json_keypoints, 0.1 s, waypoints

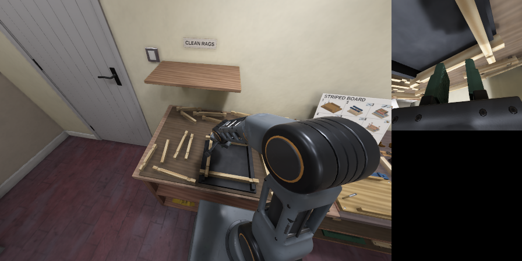R 458 136 944, 40 -3 -92, 33 94 11, 28. Base. Camera 18 182 1506, 66 13 -74, 20 -98 0
{"arm": {"points": [410.2, 139.4, 1053.9, 449.9, 113.8, 941.0, 465.4, 158.6, 946.4]}, "base": [0.0, 0.0, 0.000]}

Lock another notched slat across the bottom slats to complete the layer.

{"arm": {"points": [432.7, 125.0, 1051.0, 475.8, 99.1, 939.5, 494.5, 142.4, 946.9]}, "base": [0.2, 0.0, 0.000]}
